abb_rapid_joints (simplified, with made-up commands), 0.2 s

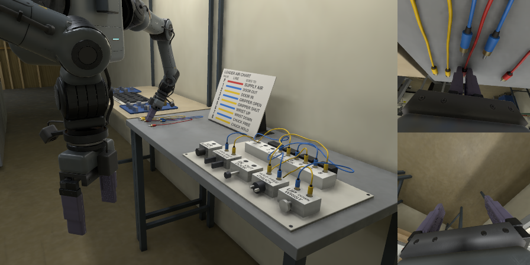R joints -34 97 8 136 -67 -14 136, 261 -383 157, 0 0 -100, 0 100 0, 94. L joints 20 87 -112 58 -31 43 -74, -91 723 18, -42 -28 -86, 55 -83 0, 11. Torso joints 574. Base. Camera 549 -805 456, -21 93 -30, 97 23 1
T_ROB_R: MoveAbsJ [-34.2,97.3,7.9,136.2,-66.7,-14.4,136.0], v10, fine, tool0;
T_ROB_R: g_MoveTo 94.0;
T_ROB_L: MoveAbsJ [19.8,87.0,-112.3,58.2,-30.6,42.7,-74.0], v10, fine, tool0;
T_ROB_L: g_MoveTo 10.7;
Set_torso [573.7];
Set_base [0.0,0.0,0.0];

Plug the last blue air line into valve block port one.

T_ROB_L: MoveAbsJ [19.1,86.8,-112.4,57.4,-29.5,44.3,-72.0], v20, fine, tool0;
T_ROB_L: g_MoveTo 21.7;
Set_base [0.0,0.1,0.0];
